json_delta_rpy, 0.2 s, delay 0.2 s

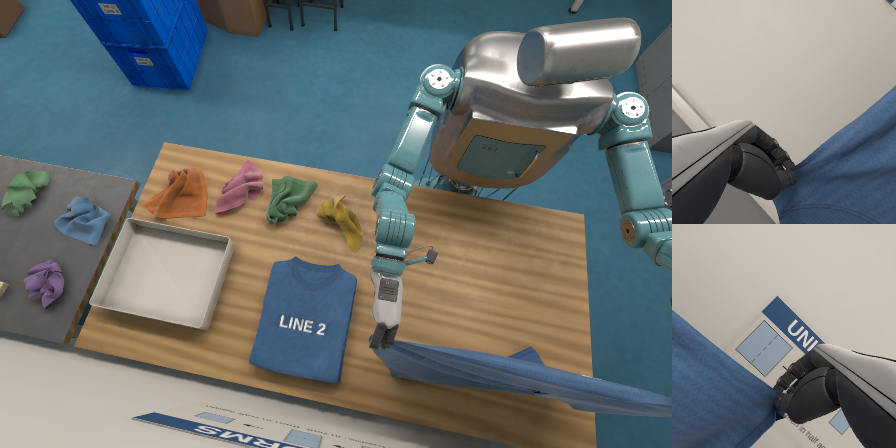R 750 -287 1234, 57 0 -82, 82 1 57, 0, tips 14 46 121, 22 54 125, 2 53 123. L 750 314 1232, 57 1 -82, -82 0 -57, 0, tips 15 -43 123, 21 -57 125, 4 -57 125. Base. Camera 816 -358 1982, -36 -8 -93, -20 98 -1

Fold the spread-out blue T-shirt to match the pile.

{"right": {"position": {"x": 6.1, "y": 0.2, "z": 26.8}, "rotation": {"roll": 0.0, "pitch": -3.0, "yaw": -0.5}}, "left": {"position": {"x": 5.9, "y": -0.1, "z": 26.4}, "rotation": {"roll": 0.0, "pitch": -3.0, "yaw": 0.2}}}
